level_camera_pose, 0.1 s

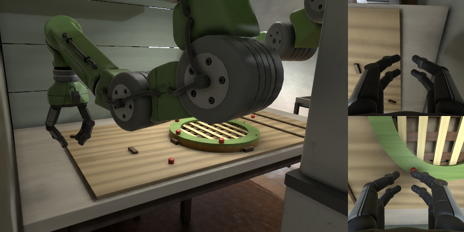R 171 276 1186, -1 100 0, -85 -1 -52, 23, tips 18 -20 147, 18 19 146, -18 20 147, -18 -20 147. L -258 237 645, 0 100 0, -85 0 -52, 24, tips 19 20 146, 18 -20 147, -18 -20 146, -18 20 147. Base. Camera 350, 1 25 97, 100 -3 0
R543569547499600500415499448023t500500500i500500500m500500500r500500500 L435559411500600500415500448024t500500500i500500500m500500500r500500500 B500500500

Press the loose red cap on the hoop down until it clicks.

R542573546500600500415500448024i500502501 Lt500501500i500499500m500501500
